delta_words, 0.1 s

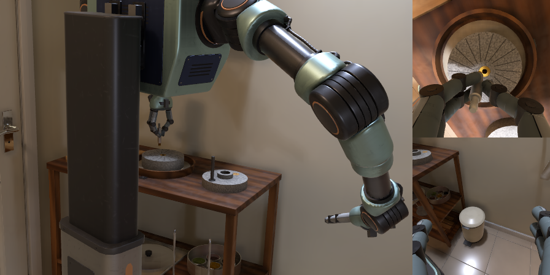R 400 503 1168, 11 47 88, 99 -7 -9, 126, tips 0 -75 146, 12 74 147, -12 74 147. L -148 488 1877, 0 100 0, 82 0 57, 1, tips 0 8 145, 12 -8 146, -12 -11 147. Base. Camera 1490, 1 26 97, 100 -5 0

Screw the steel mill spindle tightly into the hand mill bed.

R right 0 tipaway 0 L right 15 down 15 near 3 ccw 1 close 1t500489495i500507498m500512495 B500500500
